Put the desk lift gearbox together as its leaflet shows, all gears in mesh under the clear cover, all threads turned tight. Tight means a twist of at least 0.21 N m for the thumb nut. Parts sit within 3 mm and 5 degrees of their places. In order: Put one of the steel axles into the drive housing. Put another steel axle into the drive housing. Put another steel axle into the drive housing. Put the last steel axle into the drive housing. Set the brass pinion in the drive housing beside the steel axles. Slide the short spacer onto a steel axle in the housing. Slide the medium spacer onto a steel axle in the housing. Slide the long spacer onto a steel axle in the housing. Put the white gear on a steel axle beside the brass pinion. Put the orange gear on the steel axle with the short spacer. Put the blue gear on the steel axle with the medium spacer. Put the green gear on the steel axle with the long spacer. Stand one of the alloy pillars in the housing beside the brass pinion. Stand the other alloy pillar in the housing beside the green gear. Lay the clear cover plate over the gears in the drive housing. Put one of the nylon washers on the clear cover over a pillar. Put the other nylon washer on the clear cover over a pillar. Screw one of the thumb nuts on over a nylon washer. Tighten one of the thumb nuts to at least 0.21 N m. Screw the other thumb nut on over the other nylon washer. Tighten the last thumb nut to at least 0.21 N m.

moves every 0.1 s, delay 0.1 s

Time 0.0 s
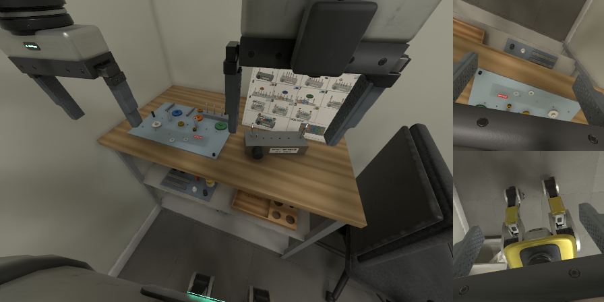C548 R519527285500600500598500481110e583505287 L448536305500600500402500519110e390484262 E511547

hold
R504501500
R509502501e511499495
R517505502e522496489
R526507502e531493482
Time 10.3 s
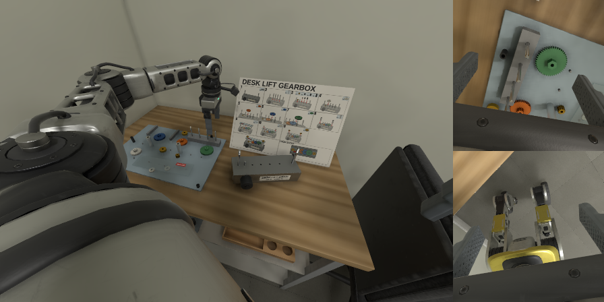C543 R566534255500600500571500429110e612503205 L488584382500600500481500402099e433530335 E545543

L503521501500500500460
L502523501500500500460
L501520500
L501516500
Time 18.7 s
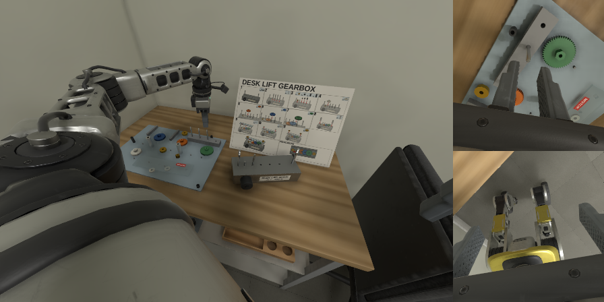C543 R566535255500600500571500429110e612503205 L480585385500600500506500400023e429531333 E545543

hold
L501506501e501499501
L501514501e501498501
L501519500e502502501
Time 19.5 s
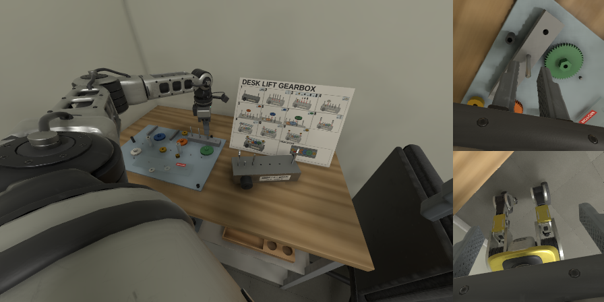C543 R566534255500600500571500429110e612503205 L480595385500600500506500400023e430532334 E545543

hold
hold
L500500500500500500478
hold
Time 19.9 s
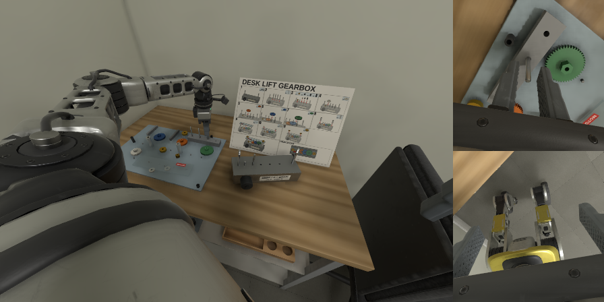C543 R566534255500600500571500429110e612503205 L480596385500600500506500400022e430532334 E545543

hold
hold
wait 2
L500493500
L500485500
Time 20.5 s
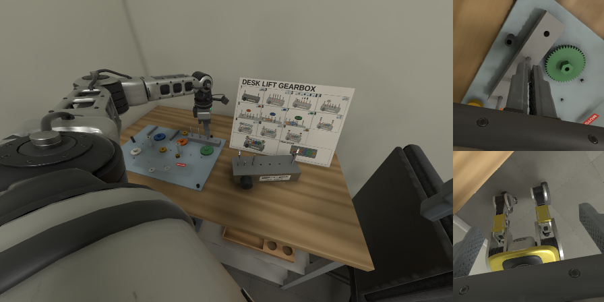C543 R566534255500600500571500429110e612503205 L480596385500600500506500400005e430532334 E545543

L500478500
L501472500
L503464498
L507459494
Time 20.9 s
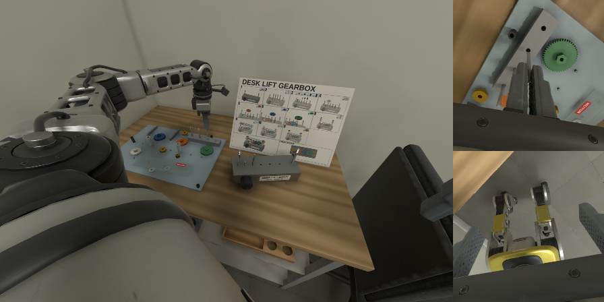C543 R566534255500600500571500429110e612503205 L480585385500600500506500400005e430531333 E545543

L518462485
L530469476
L537478470
L539483467
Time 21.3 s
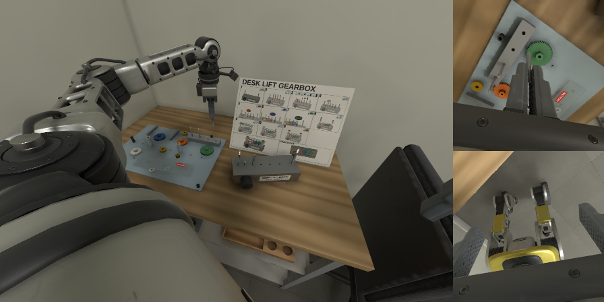C543 R566534255500600500571500429110e612503205 L490570378500600501506501400005e432528335 E545543

L541486466e519496509
L542488466e523495510
L541490466e528497509
L541492466e530498508
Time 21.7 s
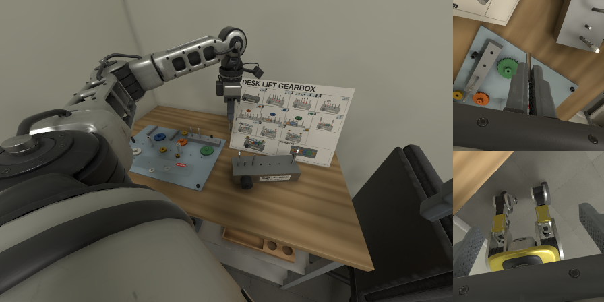C543 R566534255500600500571500429110e612503205 L507565363500600501506501400005e440527338 E545543

L542493465e534497508
L542497465e534496506
L539503468e534501505
L534509472e530505503
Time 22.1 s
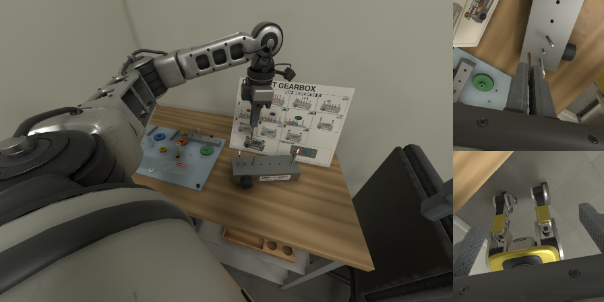C543 R566534255500600500571500429110e612503205 L525562348500600501506501400005e454525342 E545543

L522520481e519507501
L511529491
L503533498
L500532500
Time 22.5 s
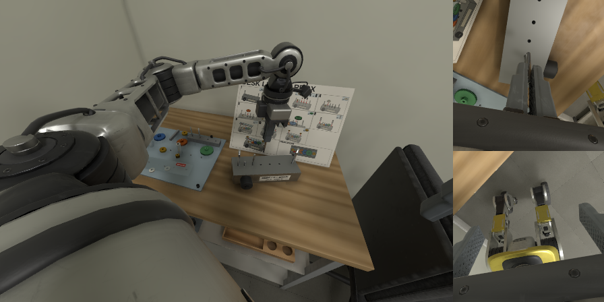C543 R566534255500600500571500429110e612503205 L534572341500600500506500400005e463528342 E545543

L500527500
L500520500
L500511500
hold
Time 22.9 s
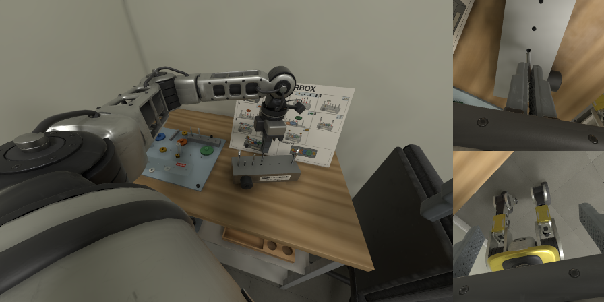C543 R566534255500600500571500429110e612503205 L534582341500600500506500400005e462533342 E545543

hold
L500500500
L500501500
L500504500
L500507500
L500508500
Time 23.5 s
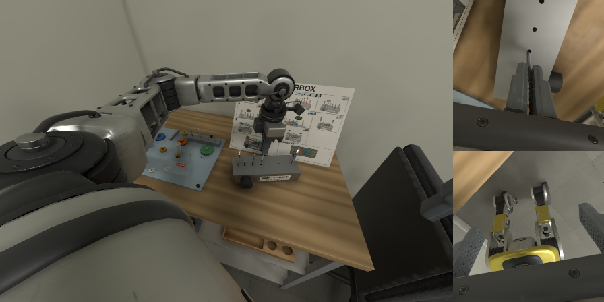C543 R566534255500600500571500429110e612503205 L534584341500600500506500400005e461534342 E545543

L500508500
L500508500
L500508500
L500508500
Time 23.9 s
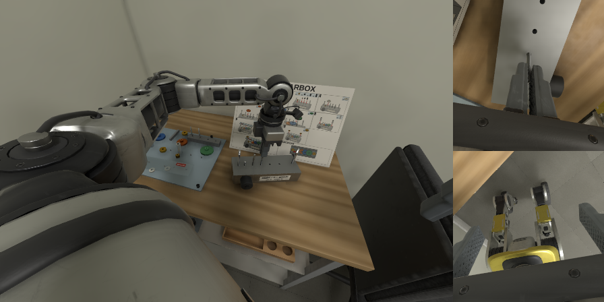C543 R566534255500600500571500429110e612503205 L534587341500600500506500400005e461535342 E545543

L500508500
hold
hold
hold
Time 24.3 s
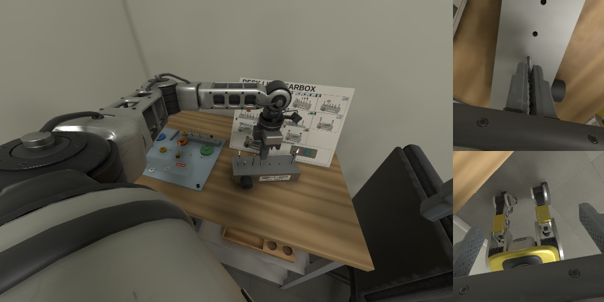C543 R566534255500600500571500429110e612503205 L534590341500600500506500400005e461536342 E545543

L500501500500500500517
hold
hold
hold
hold
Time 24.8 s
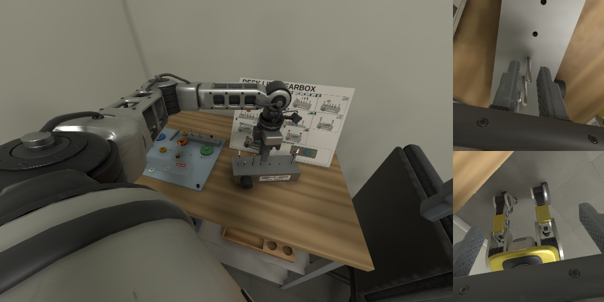C543 R566534255500600500571500429110e612503205 L534590341500600500506500400022e461536342 E545543

hold
L500492500
L499482500
L498472501
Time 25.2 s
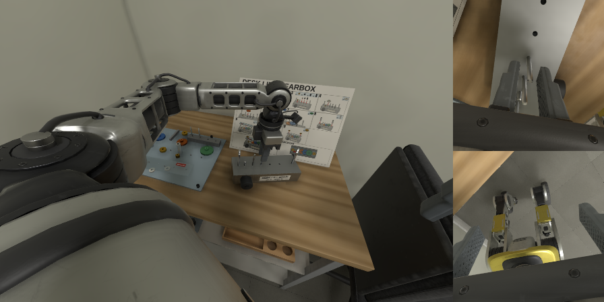C543 R566534255500600500571500429110e612503205 L534589341500600500506500400022e461536342 E545543

L495469504
L485475512
L473485521
L463494527
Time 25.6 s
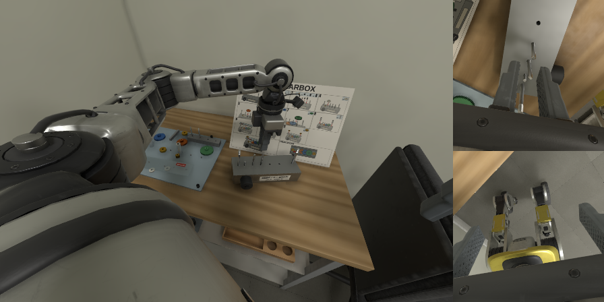C543 R566534255500600500571500429110e612503205 L530577344500600500506500400022e458532342 E545543

L459499531
L457501532
L457501532
L457501532
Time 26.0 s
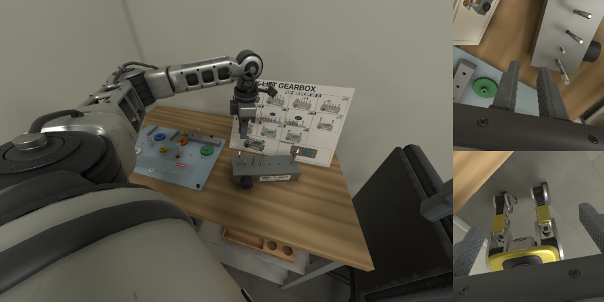C543 R566534255500600500571500429110e612503205 L513576356501600500506500400022e444530339 E545543

L457502533
L457502533
L457502532
L457503532
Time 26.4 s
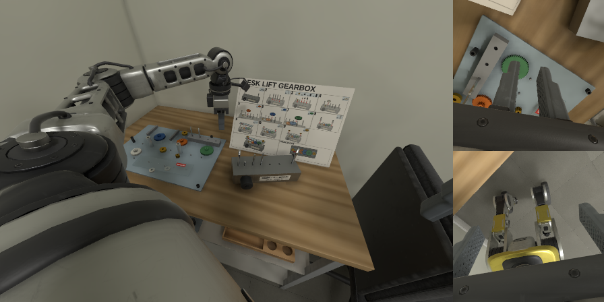C543 R566534255500600500571500429110e612503205 L495576370500600500506500400022e432530335 E545543

L458505531
L462509529
L467514525
L478517517
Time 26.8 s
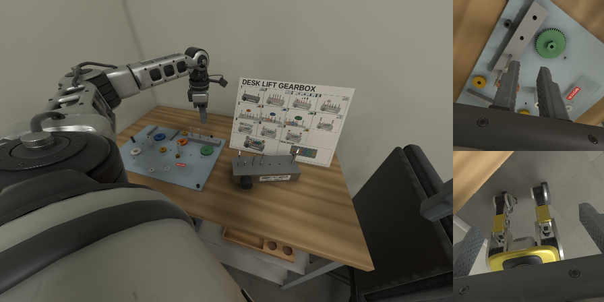C543 R566534255500600500571500429110e612503205 L477579383501600500506500400022e426529332 E545543

L489516509
L496510503
hold
hold
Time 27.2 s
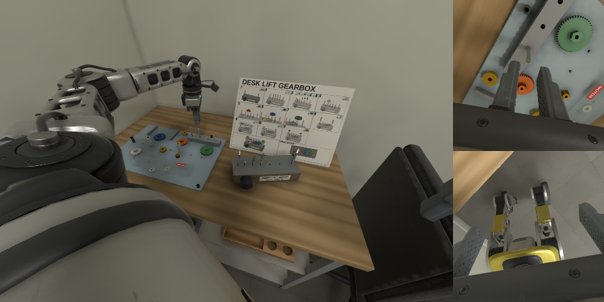C543 R566534255500600500571500429110e612503205 L470585388500600500506500400022e426530331 E545543

hold
L500507500500501500500
L500514500
L500519500
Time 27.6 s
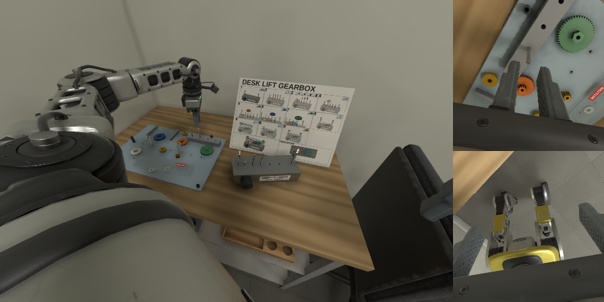C543 R566534255500600500571500429110e612503205 L470587388500600500505500400022e426530331 E545543

L501521500
L501519500
L500514500
L500507500
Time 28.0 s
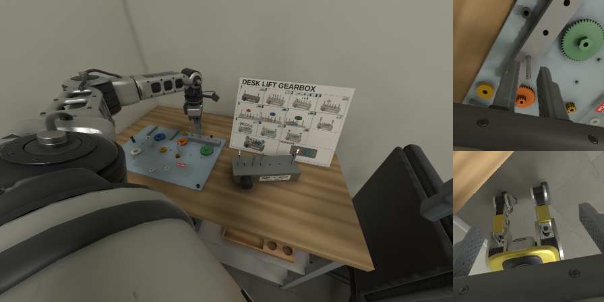C543 R566534255500600500571500429110e612503205 L470595388500600500505500400022e426532332 E545543

L500502500
hold
L500500500500500500478
hold
hold
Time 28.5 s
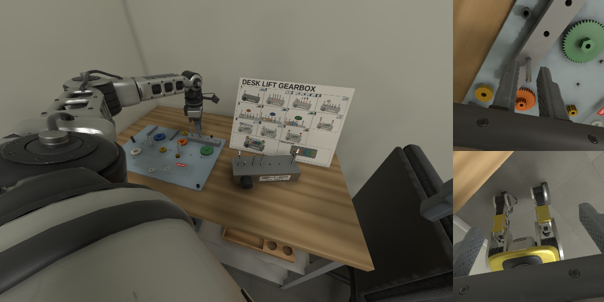C543 R566534255500600500571500429110e612503205 L470596388500600500505500400014e426532332 E545543

hold
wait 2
L500493500
L500486500
L500480500
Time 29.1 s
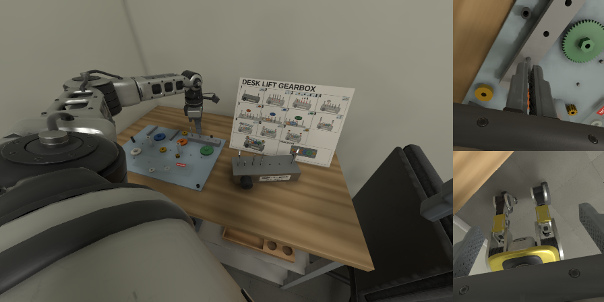C543 R566534255500600500571500429110e612503205 L471595388500600500505500400005e426532332 E545543

L500475499
L502467499e499491501
L505461496
L516463489
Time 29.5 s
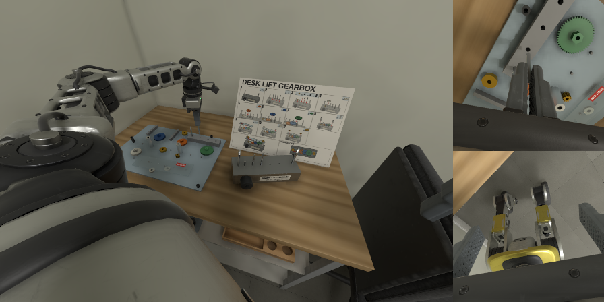C543 R566534255500600500571500429110e612503205 L471584388500600500505500400005e426530331 E545543

L528470482
L537479477
L541485474
L542488472
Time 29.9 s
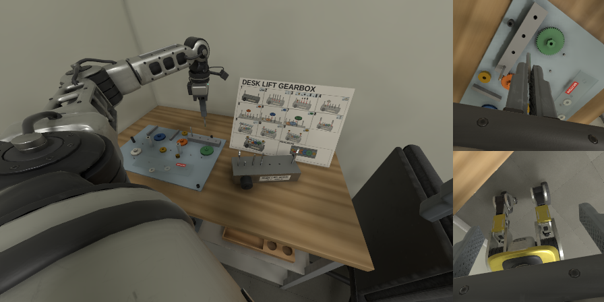C543 R566535255500600500571500429110e612503205 L481571381500600501505501400005e429528333 E545543

L543489472
L543490472e523497510
Re500499500 L543491472e526496510
L543492471e529498511
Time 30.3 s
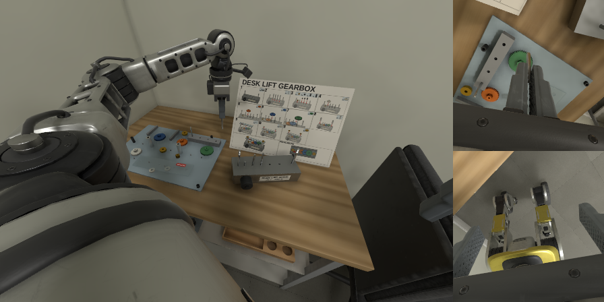C543 R566535255500600500571500429110e612503205 L500567369500600500505500400005e437528337 E545543

L543493471e532499509
L543494472e535498508
L544495472e537497505
L544498472e539498505
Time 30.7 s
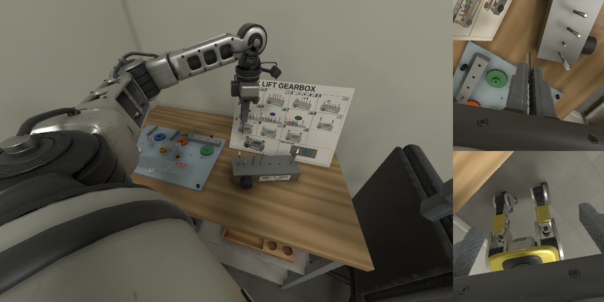C543 R566534255500600500571500429110e612503205 L519563357500600500505500400005e451527341 E545543

L543500472e539499502
L538506475e534502501
L531513479e528504500
L519522488
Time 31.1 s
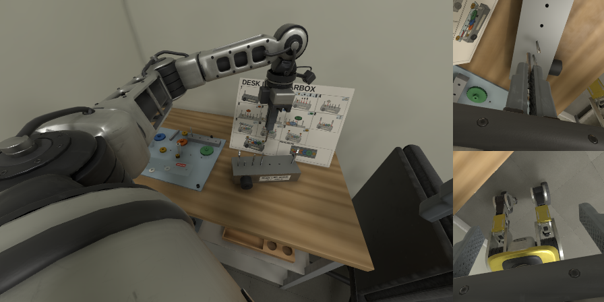C543 R566535255500600500571500429110e612503205 L537563345500600500505500400005e467526342 E545543

L508529495
L502531499
L500530500
L500525500
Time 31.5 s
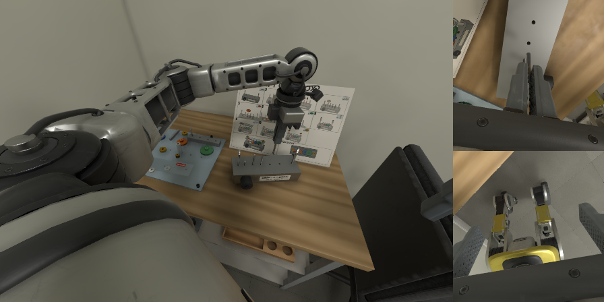C543 R566534255500600500571500429110e612503205 L542574342500600500505500400005e471530342 E545543

L500519500
L499511500
hold
hold
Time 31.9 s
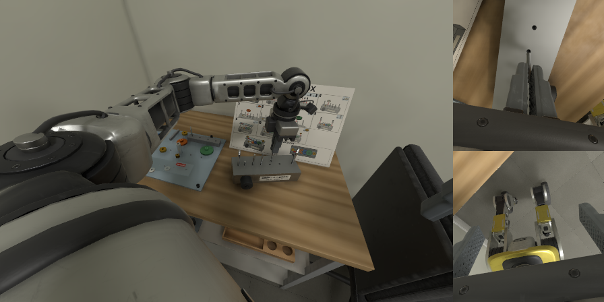C543 R566534255500600500571500429110e612503205 L542583342500600500505500400005e470534342 E545543

L500500500
hold
L500504500
L500507500
L500508500
L501507500
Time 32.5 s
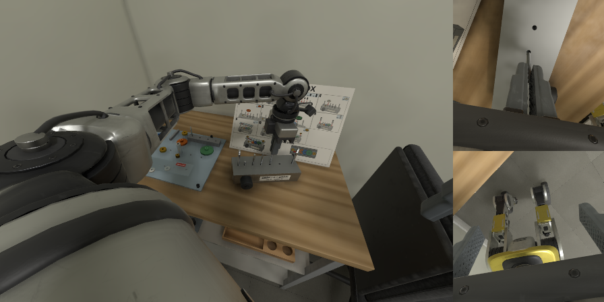C543 R566534255500600500571500429110e612503205 L542584342500600500505500400005e470535342 E545543

L500508500
L500508500
L500508500
L500508500
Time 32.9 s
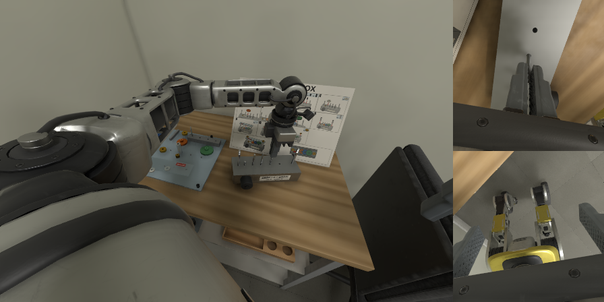C543 R566534255500600500571500429110e612503205 L542588342500600500505500400005e470536342 E545543

L500505500
hold
hold
L500501500500500500517
